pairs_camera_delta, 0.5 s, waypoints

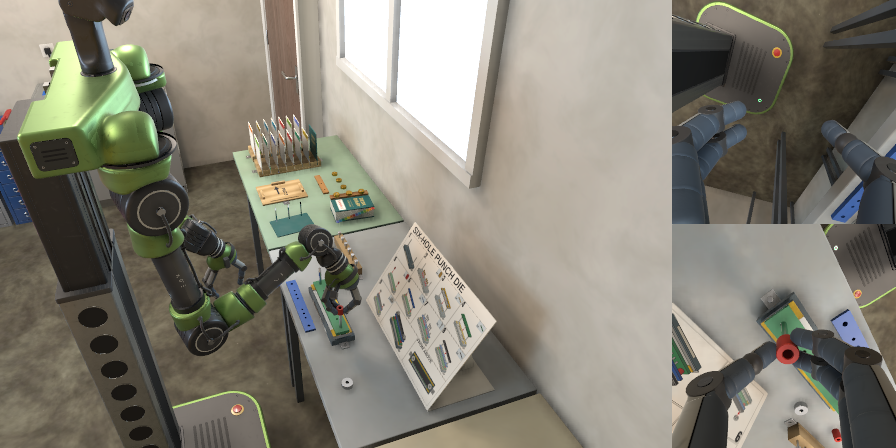R 14 232 1407, -1 82 57, -98 -12 16, 10, tips 0 -13 145, 12 14 146, -12 13 146. L -332 190 1561, 2 82 58, 81 -35 46, 68, tips 0 43 145, 12 -42 146, -12 -42 146. Base. Camera 1935, -2 -82 -57

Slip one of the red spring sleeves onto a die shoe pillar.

R: position x=+1 y=+39 z=+26 rotation rx=-0.2 ry=+0.5 rz=-0.6 grip=-10 thumb thumb_x=+0 thumb_y=+7 thumb_z=-3 index index_x=+0 index_y=-8 index_z=-3 middle middle_x=+0 middle_y=-6 middle_z=-2 | L: position x=+0 y=+0 z=+0 rotation rx=-0.3 ry=+0.1 rz=+0.5 grip=+1 thumb thumb_x=+0 thumb_y=+0 thumb_z=+0 index index_x=+0 index_y=-1 index_z=+0 middle middle_x=+0 middle_y=-1 middle_z=+0 | base forward=+1 left=+0 turn_left=+0.0
